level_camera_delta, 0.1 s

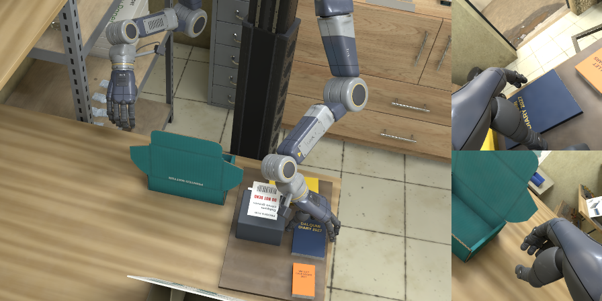R -191 1182 1172, 6 98 -18, 2 -18 -98, 25, tips 15 27 124, 21 67 125, 4 67 125, -12 67 121, -28 69 109. L 304 1301 901, 0 100 -4, -99 0 17, 96, tips 15 12 123, 24 -106 124, 6 -106 126, -10 -40 66, -21 -39 60. Base. Camera 2174, 5 74 67, 100 -6 0

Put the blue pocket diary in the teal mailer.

R500500500500500500501t500500499i500500500m500500500r500500500l500499500 L500500500t500492501i500506501m500503499r500500500l500500501 B500500500
